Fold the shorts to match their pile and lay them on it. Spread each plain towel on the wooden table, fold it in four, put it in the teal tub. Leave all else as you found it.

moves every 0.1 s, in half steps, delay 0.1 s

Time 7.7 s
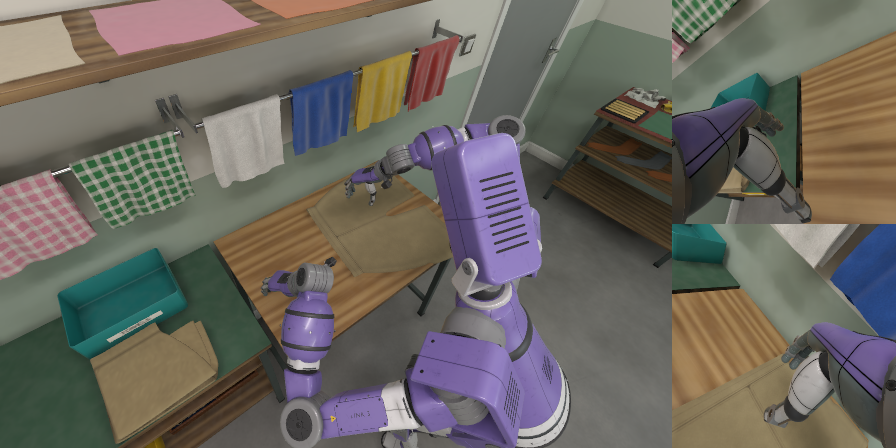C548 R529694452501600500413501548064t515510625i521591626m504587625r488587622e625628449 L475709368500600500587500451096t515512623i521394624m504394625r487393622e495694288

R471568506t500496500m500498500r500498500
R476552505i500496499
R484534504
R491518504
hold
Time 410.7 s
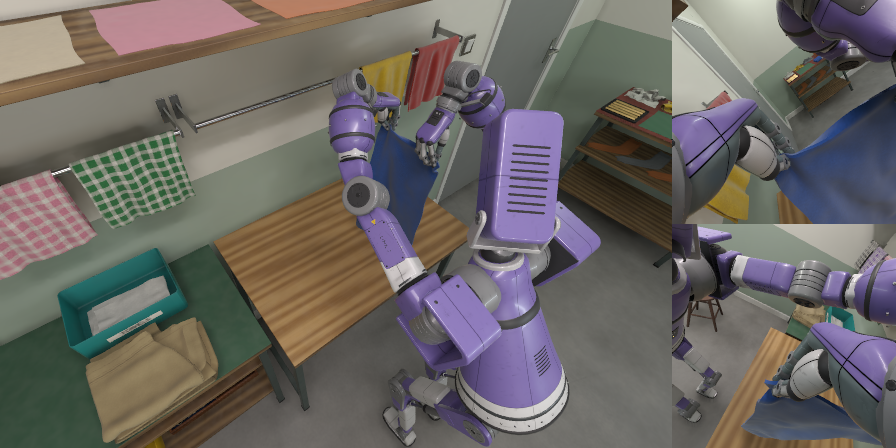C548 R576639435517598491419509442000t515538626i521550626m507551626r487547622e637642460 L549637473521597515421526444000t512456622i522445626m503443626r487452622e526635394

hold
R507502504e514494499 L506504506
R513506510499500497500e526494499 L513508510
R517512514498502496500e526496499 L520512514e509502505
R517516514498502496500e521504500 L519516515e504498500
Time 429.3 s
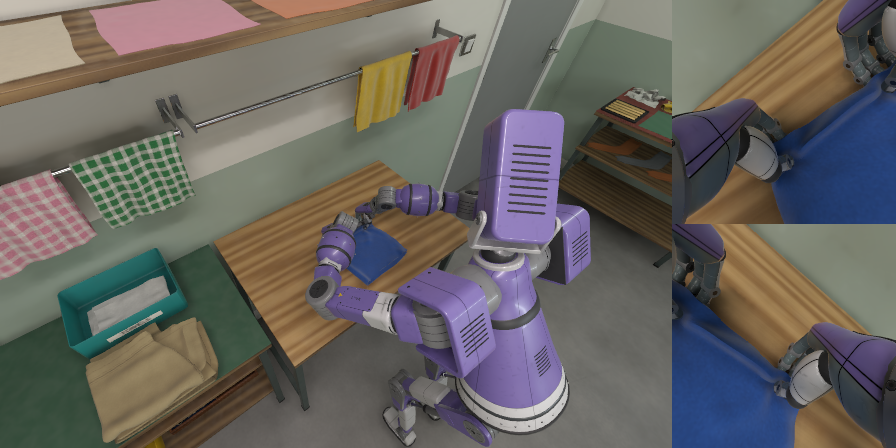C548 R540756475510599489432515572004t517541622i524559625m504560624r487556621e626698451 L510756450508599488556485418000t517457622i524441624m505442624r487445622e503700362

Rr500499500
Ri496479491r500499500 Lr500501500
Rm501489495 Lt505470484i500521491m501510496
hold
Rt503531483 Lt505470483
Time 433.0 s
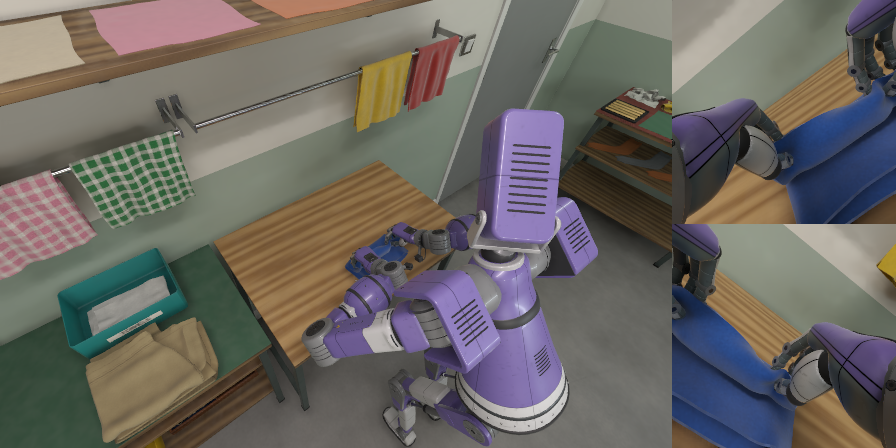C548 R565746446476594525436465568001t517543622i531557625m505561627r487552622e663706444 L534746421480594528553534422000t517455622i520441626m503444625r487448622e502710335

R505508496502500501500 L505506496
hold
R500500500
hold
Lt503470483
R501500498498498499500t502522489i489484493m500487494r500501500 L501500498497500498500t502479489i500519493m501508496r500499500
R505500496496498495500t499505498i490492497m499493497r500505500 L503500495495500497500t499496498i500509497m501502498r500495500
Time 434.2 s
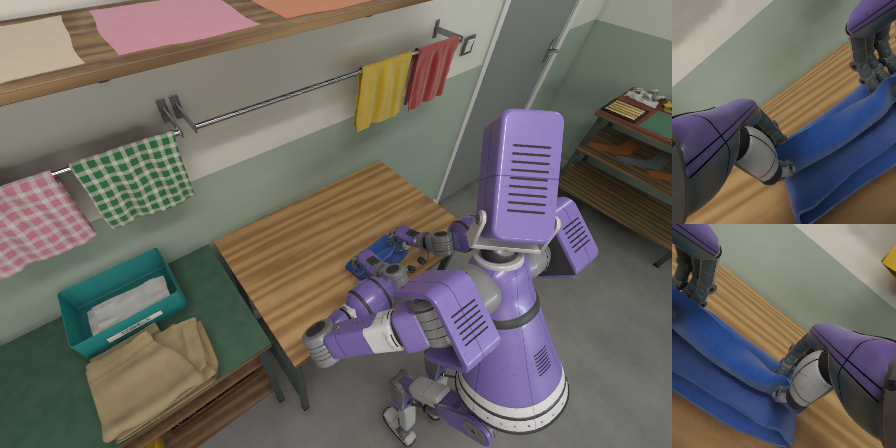C548 R567747443479595522434470569014t515532624i521561625m504561625r487561622e664706443 L536747418483595525553530421012t515467624i521440625m504440625r487439622e502710334

R506500494494500494500t500499500i501502500m500502500r500502500 L505500496493500496500t500501500i500498500m500498500r500498500
R504500493493500496500t500496500i501506500m500506500r500507500 L503500495495500497500t500505500i500494500m500493500r500493500
R503500495493502496500t500499500i501502500m500502500r500503500 L504500493496500495500t500502500i500498500m500497500r500497500
R503500495496502495500t500495500i500506500m500506500r500506500 L504500493494500494500t500506500i500493500m500494500r500493500
R503500495496502495500t500499500i500502500m500502500r500502500 L503500495493500496500t500502500i500498500m500498500r500498500
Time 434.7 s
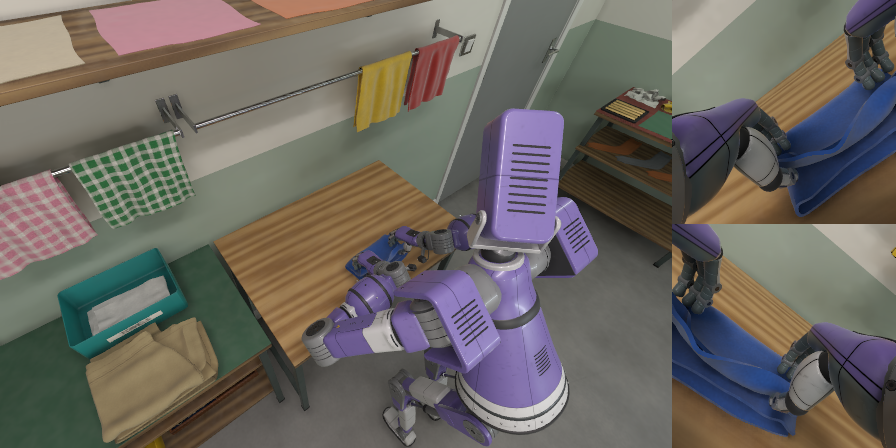C548 R568747441484597517434477571030t515524625i521569625m504569625r487570622e663706444 L538747416486597519554524420028t515475624i521432625m504431625r487431622e502710335

R503500495494502494500t500495500i500505500m500506500r500505500 L505500496493500496500t500506500i500494500m500494500r500494499
R503500495494502494500t500498500i500502500m500502500r500502500 L505500496493500496500t500503500i500498500m500498500r500498499
R503500495494500494500t500494500i500506500m500505500r500506500 L503500495493498496500t500506500i500494500m500494500r500494500
R503500495494500494500t500498500i500502500m500501500r500502500 L503500495495498497500t500502500i500498500m500498500r500498500
R505502496496502495500t500494500i500505500m500505500r500505500 L503500495495500497500t501506500i500495500m500495500r500495500
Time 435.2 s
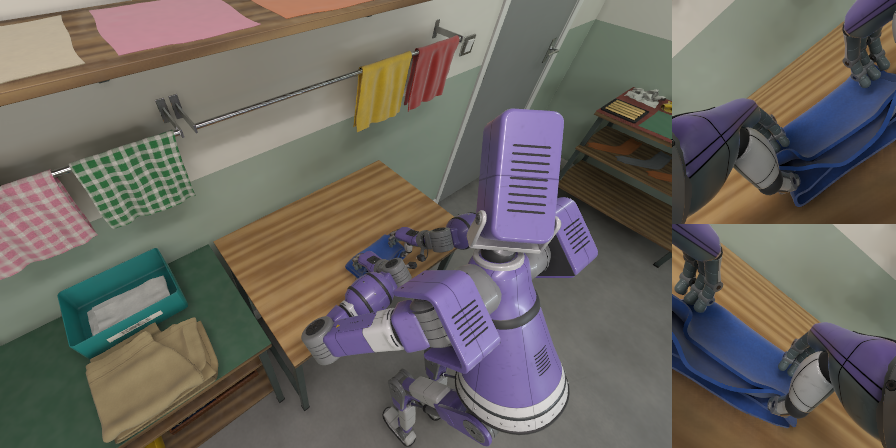C548 R569748440489599512434484573040t515519625i521575626m504575625r487575622e662705444 L539748415490599513556516419040t514481624i521425625m504425625r487425621e502710336

R504502493496502495500t500498500i500501500m500502500r500501500 L505502496494500494500t501502500i500498500m500498500r500498500
R504500493494502494500t500494500i500505500m500506500r500505500 L504502493494500494500t500506500i500495500m500495500r500495500
R505500496494502494500t500498500i500502500m500501500r500502500 L504500493493500496500t500502500i500498500m500498500r500498500
R503500495495502497500t500494500i500506500m500505500r500506500 L504500493493500496500t500506500i500495500m500495500r500495500
R504500493493502496500t500498500i500502500m500502500r500502500 L506500494493500496500t500502500i500498500m500498500r500498500
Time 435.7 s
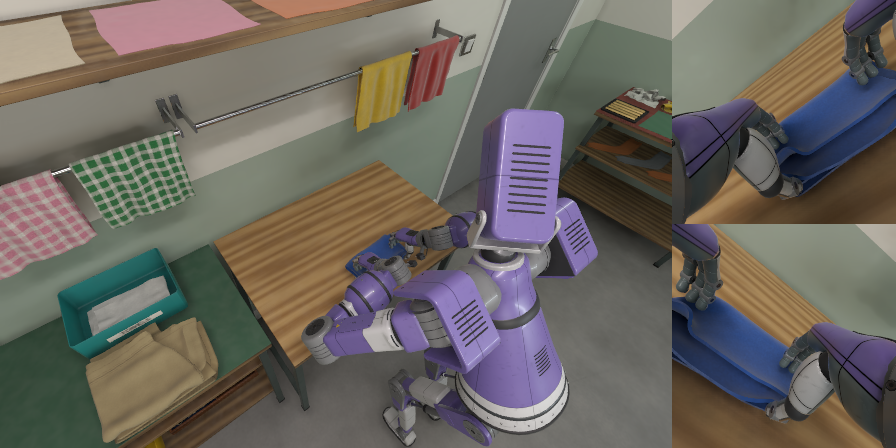C548 R571748438494600507434490575052t515513625i521580626m504581625r487581622e661706445 L540748413494600508556509418053t515487624i521420625m504419625r487419621e502709336

R504500493494502494500t500494500i500505500m500506500r500506500 L505500496495500497500t500505500i500494500m500495500r500495500
R503500495496502495500i500504500r500504500 L505500496495500497500i500496500
R502500497 Lt500503500
Re497494505 L501500498
hold
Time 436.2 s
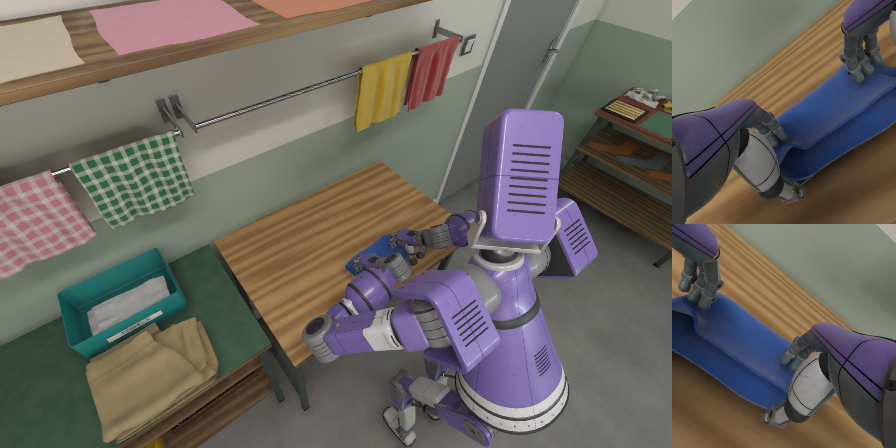C548 R572748436497600503435496576065t515507625i521587626m504587625r487587622e659706445 L541748411497600503557504418064t515492624i521414625m504414625r487413621e502709337

hold
hold
R498502503497500498500t500501500 L498500503499500497500e494492506
R494502506496500495500t501500500r500499500 L496502507496500495500i500501500
R492502507496500495500t501505500i500498500m500498500 L495502509
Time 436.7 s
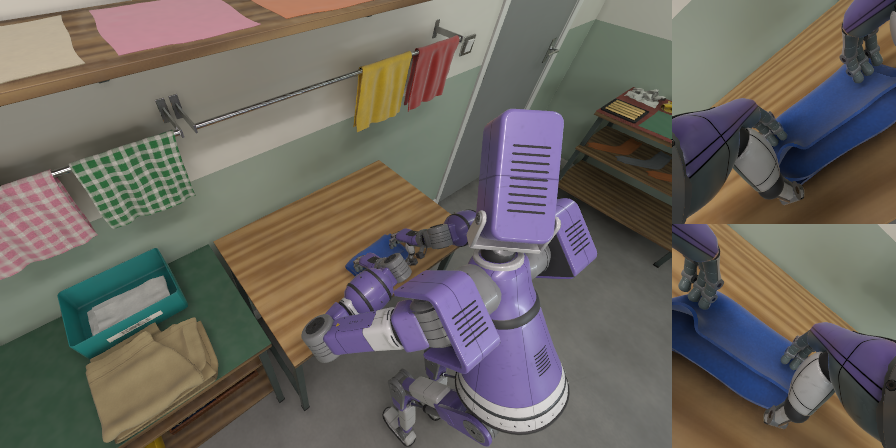C548 R572748437498600502435497576065t515507625i521587626m504587625r487587622e659705446 L541748412498600502557503418064t515493624i521414625m504414625r487413621e502709338

R492502507495500497500t500501500i500499500m500499500 L497502510496500495500t500498500r500501500
R494502506495500497500t500505500i500497500m500498500 L498502508496500495500t500499500m500501500
R494502506496500495500t500499500i500501500m501500500r500499500 L498502508495500497500i500501500m501500500
R495502504496500495500i500499500m500499500 L497502505497500498500m500501500
R497504501t500499500r500499500 L499504502497500498500r500501500
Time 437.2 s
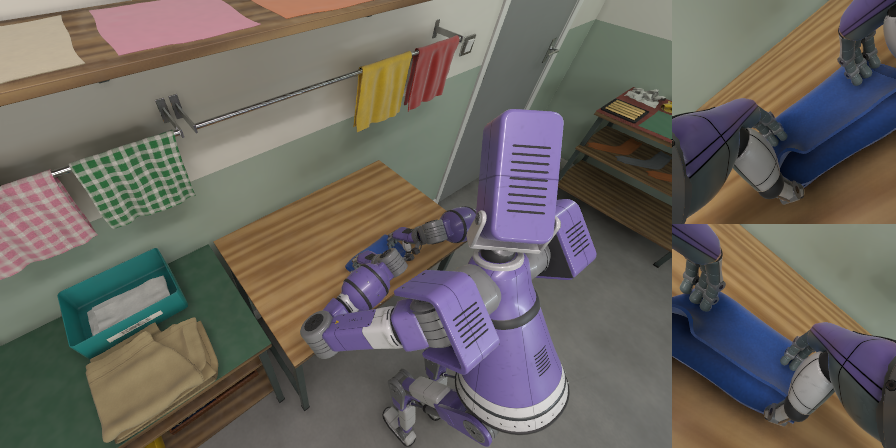C548 R570749438502600498435503576059t515511625i521585626m504585625r487586622e656705447 L540748414502600498557497418063t515492624i521415625m504414625r487414621e501708340

R498506499497500498500 L502506501495500497500t500495500i500503500m500502500r500506500
R498508499495500497500t500499500i500501500r500499500 L502508504496500495500t500498500i500501500r500502500
R497506501496500495500t500505500i500498500m500498500 L501506503496500495500t500495500i500504500m500502500r500505500
R500504500496500495500t500501500i500499500m500499500r500499500 L500504500495500497500t500499500i500501500m500501500r500499500
R502504497t500506500i500496500m500498500r500494500 L502502497t500501500i500499500
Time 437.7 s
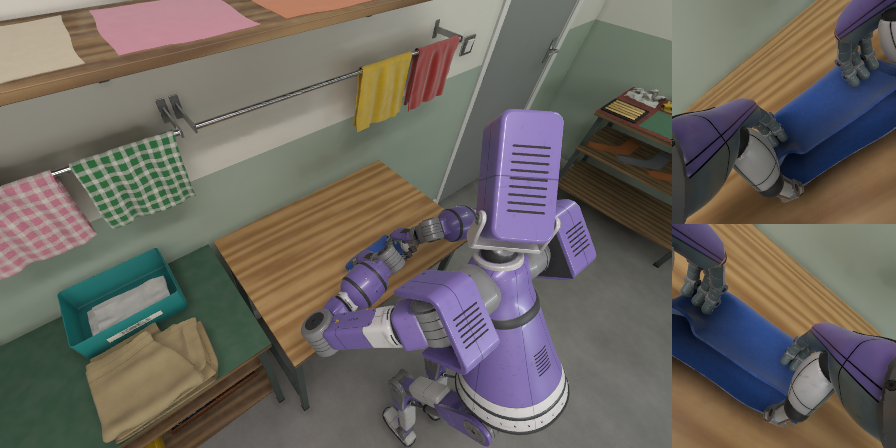C548 R569750438505600494435508576060t515510625i521585626m504584625r487585622e655705447 L541750414505600494556492418057t515489624i521417625m504416625r487418622e501708341

R504502493498500499500t500499500i500499500m500499500r500499500 L506502494498500499500i500499500m500501500
R509500489497500498500 L509502489497500498500t500501500
R510500487t500498500m500499500r500501500 L510500487t500499500i500501500r500501500
R511502485498500499500 L511500485498500499500t500499500m500501500
R511502485498500496500 L509502484497500498500
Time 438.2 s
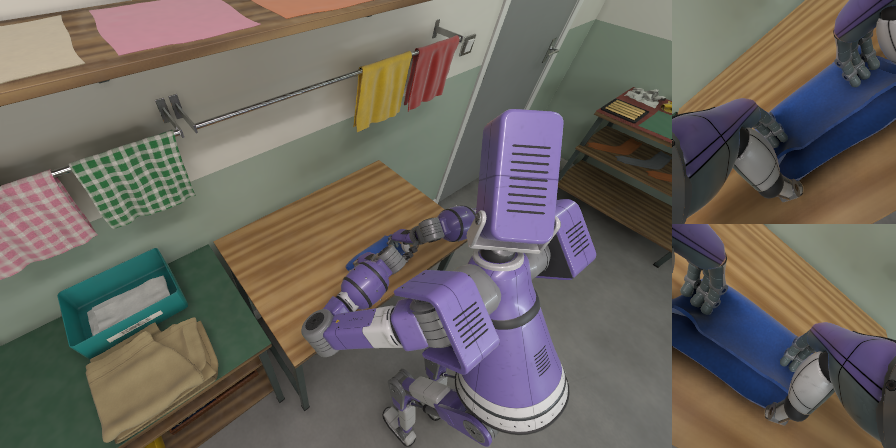C548 R571750436507599491436511576057t515511625i521583626m504583625r487583622e655705447 L542750412506599491556489418057t515489624i521417625m504417625r487417622e502709340

L505502491
hold
R500500500
hold
R500500500501500503500r500501500 Lt500501500i500499500r500499500
R500496500502500504500 L501496498503500502500
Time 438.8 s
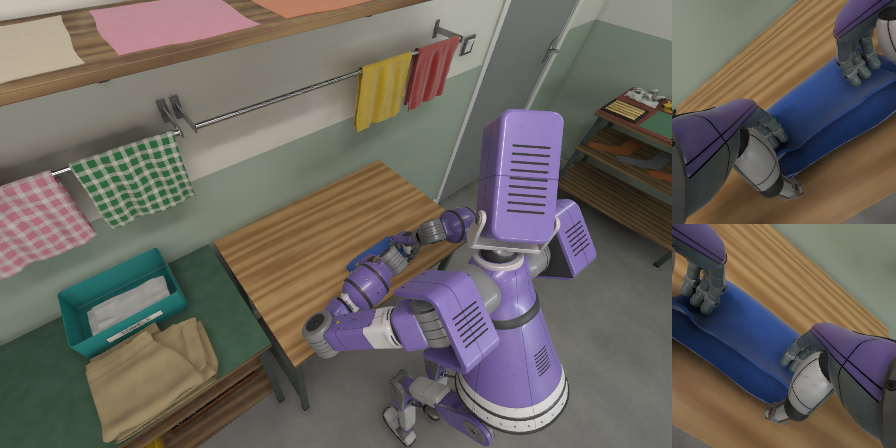C548 R572751434509599490436513576056t515511625i521583626m504583625r487583622e655706446 L544751410507599490556487418056t515489624i521418625m504417625r487418622e502709340

R501494498506502506500t500499500i500501500m500501500 L501492498507502504500m500499500
R501492498508502507500 L501492498509502505500r500499500
R501492498506502506500r500501500 L501492498509500505500t500501500
R501494498506502506500 L501494498506500506500
R499496497508502507500t500499500i500501500m500501500r500501500 L500496500506500506500t500501500i500499500m500499500r500499500
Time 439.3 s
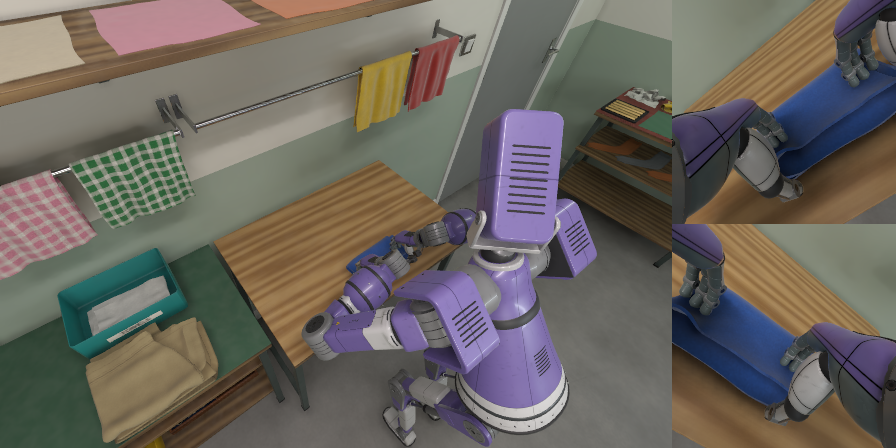C548 R572749434504600495436506577058t515511625i521583626m504583625r487584622e657706446 L544749410504600496556494417058t515489624i521417625m504417625r487416622e502709339

R500498500508500507500 L500498500509500505500t500501500
R500502500508500507500t500498500i500501500m500502500r500501500 L497502501509500505500t500502500i500498500m500498500r500498500
R499504502508500507500i500501500m500501500 L498504503509500505500m500499500
R498504503509500505500m500501500r500501500 L498506503508500507500m500499500
R499508502509500505500 L499508502508500507500
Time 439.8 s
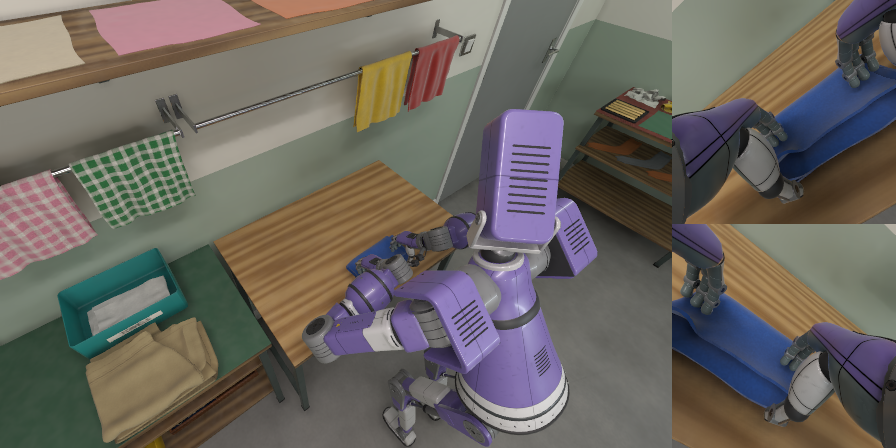C548 R572749434497600502437497577061t515509625i521584626m504585625r487585622e659707444 L543749411499600503556503417061t515491624i521415625m504415625r487415622e502710337

R500514500506500506500e506502497 L500512500509500505500
R501520498506500506500e507502495 L500520500507500504500e501502491
R500524500506500506500 L500524500507500504500
R500518500 L500516500
R500506500502500501500
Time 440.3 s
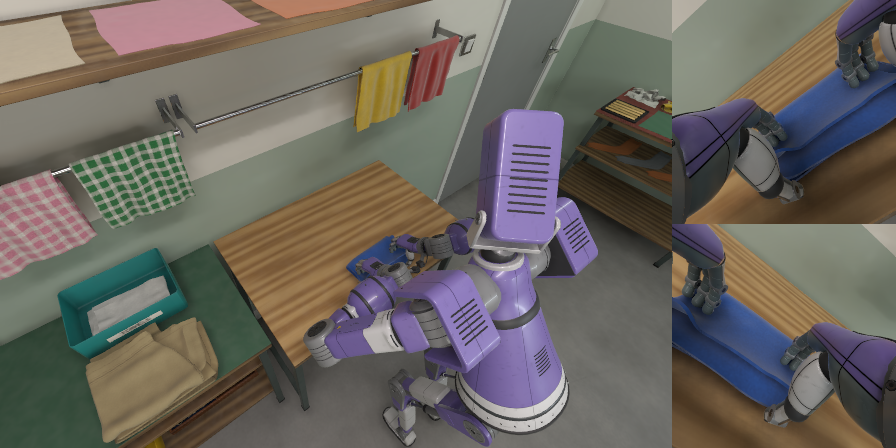C548 R571753435492599509437488577061t515509625i521585626m504585625r487585622e660708443 L543753411494599510556512418062t515492624i521415625m504415625r487414621e503711335

hold
Ri500501500
L500502500
R500502500
R500504500 L500504500
hold
R500504500 L500504500
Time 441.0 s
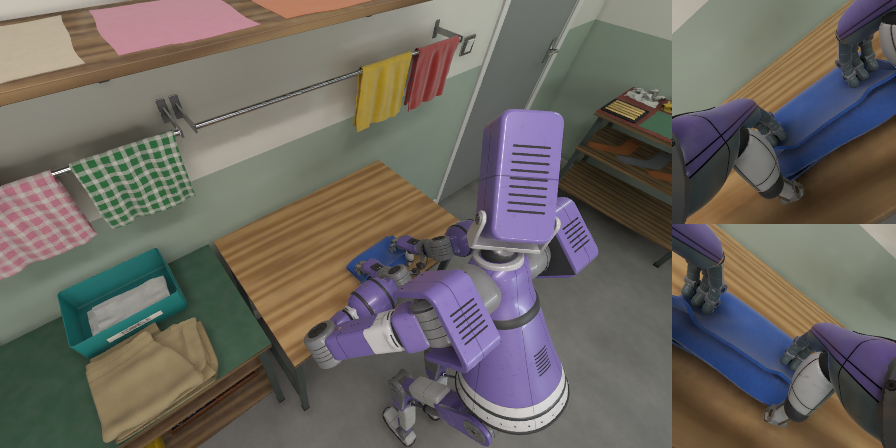C548 R571754435492599510437487577062t515509625i521585626m504585625r487585622e661709442 L543754411493599510556512418062t515492624i521415625m504415625r487414621e503712334

hold
R499504502 L499504502
hold
L500504500i500500501
R500504500 L500504500r501500500
hold
Ri499501499m501501500
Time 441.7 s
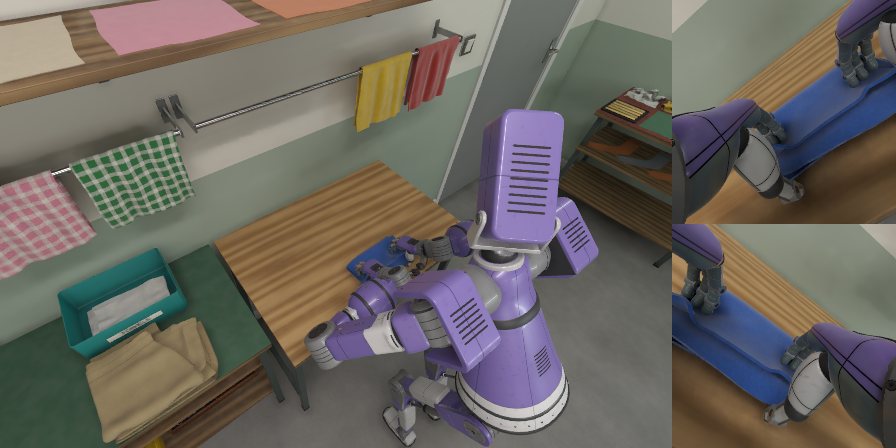C548 R571754435491599510437487577062t515508625i521585626m504585625r487586622e661709442 L543754411493599511556513418062t515492624i521415626m504415625r488414621e504712334

hold
Li501500499
Ri500501500
L500504500500500500500
R500506500502500501500i500501501 L500506500502500501500
R500506500503500502500m500500501 L500506500502500504500r499500500
R500506500503500502500r501501500 L500506500504500505500
R500508500503500502500 L500508500505500503500i500499500
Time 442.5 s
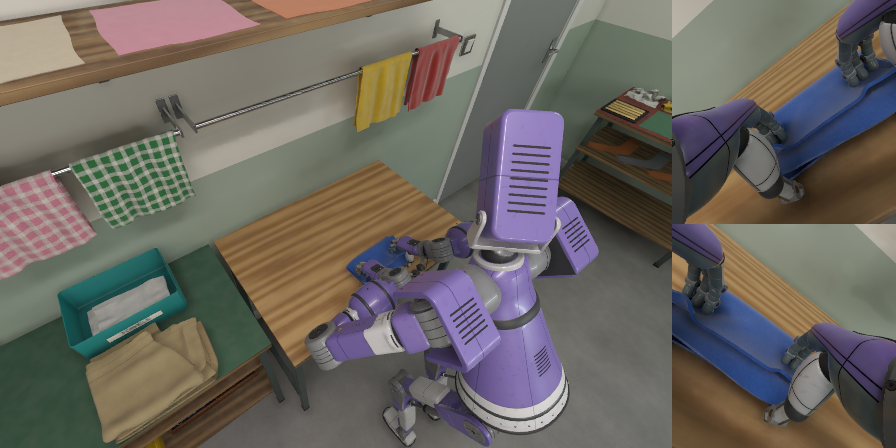C548 R571755435490599512437485577062t515508625i521586625m504586625r487586622e661709441 L543755411492599512555515418062t515492624i521415625m504415625r488414621e504712334

Ri501500500
Rt500502500i501498500m500498500r500498500 Lt501498500i500502500m500501500r500502500
R499506502502500501500t501506500i500497500r499494500 L497506501t501494500i500504500m500502500r500507500
R498506503t501521498i500489500m500493499 L496506502501500503500t501487499i500509500m500504499
R497506505501500503500t503535493i499481498m500489498r500496500 L495506504502500504500t502474497i499515499m500508499r500505500
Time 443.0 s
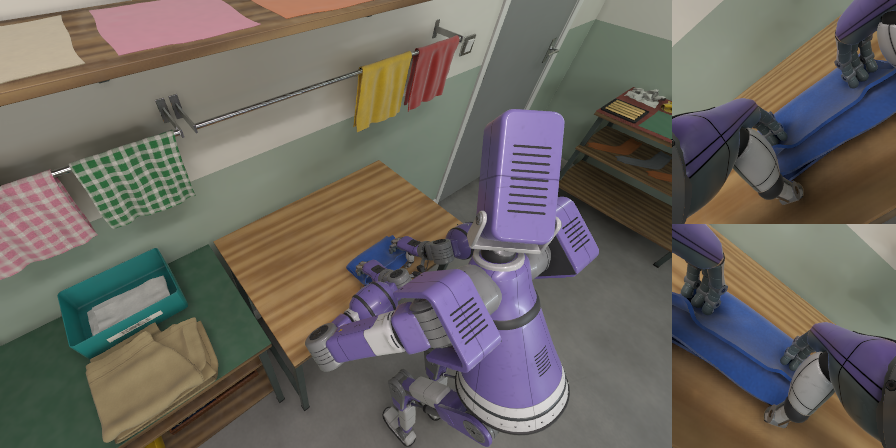C548 R571754435489598514438483576061t515508625i521585626m504585626r488584622e661710441 L543755411491599514555517418061t514491624i521416625m504415625r487416621e504713333

R498504503502500504500t503538488i499476495m500485497r500494500 L498504503503500502500t502473495i499517498m500510499r500505500
R499504502t502522493i500481496m500486498r500490500 L499504502503500502500t500508501i500498500m500501501r500499500
R499506502502500501500t500506499i500490498r500490500 L497506501i501494501m500500501r501500500
R498506503502500501500t499496502i500495499m500497500r500496500 L496506502502500501500t498521502i501492501m500499501
R498506503502500501500t498487504i500501500m500501501r500501500 L495504504502500501500t499507501i500497501m500502501r500503500
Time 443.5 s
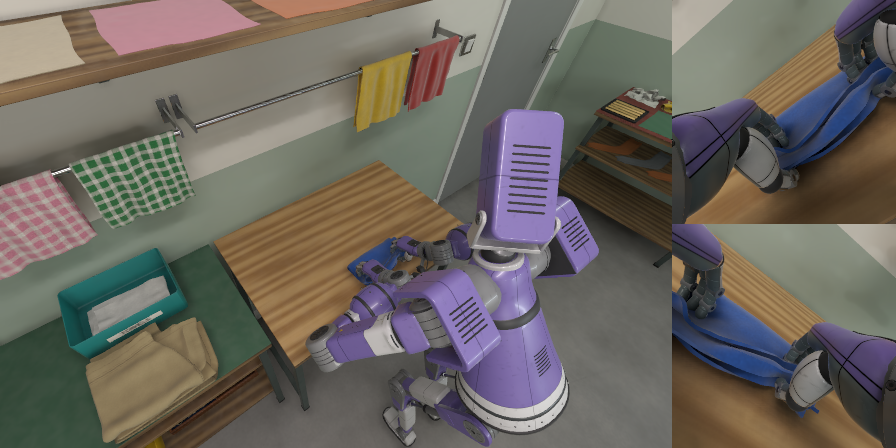C548 R571755436487598516438479576011t518543618i521567624m504569623r487572622e662710441 L542755412488598517555521419041t516479624i521424625m504422625r487421621e505713333

R498506503502500501500t498478505i501508501m500507502r500505500 L496506502501500503500t499502501m500500501r500502500
R498504503503500502500t498483504i501506502m500505502r500502500 L496508502502500504500t500491500i500505500m500501500r500505500
R497504505503500502500t499488502i501507502m500505502r500502500 L496508502503498502500t501478496i500513498m500505499
R497506505502500504500t500497500i500503501m500501501r500499500 L495508504503498502500t503465489i499520495m500509497r500504500
R497506505t500499500m500501501 L497504505504500505500t503468487i499521494m500512497r500505500
